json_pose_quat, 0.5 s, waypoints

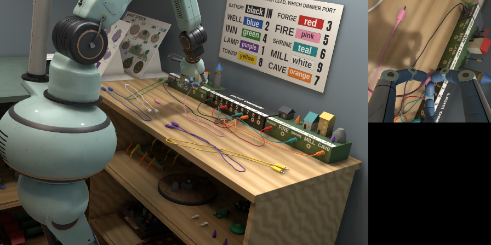R 512 175 103, 38 43 -82, 90 2 43, 10, tips 0 -14 132, 10 5 132, -12 7 132. Base. Camera -437 -1158 539, 54 77 -34, 84 -54 11
{"arm": {"position": [0.512, 0.175, 0.103], "rotation": [0.002, -0.633, -0.712, -0.303], "gripper": 0.010, "thumb": [0.000, -0.014, 0.132], "index": [0.010, 0.005, 0.132], "middle": [-0.012, 0.007, 0.132]}, "base": [0.000, 0.000, 0.000]}

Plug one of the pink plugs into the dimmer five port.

{"arm": {"position": [0.527, 0.133, 0.104], "rotation": [-0.082, -0.714, -0.621, -0.313], "gripper": 0.000, "thumb": [0.000, -0.010, 0.129], "index": [0.011, 0.005, 0.133], "middle": [-0.007, 0.001, 0.128]}, "base": [-0.001, 0.000, 0.000]}
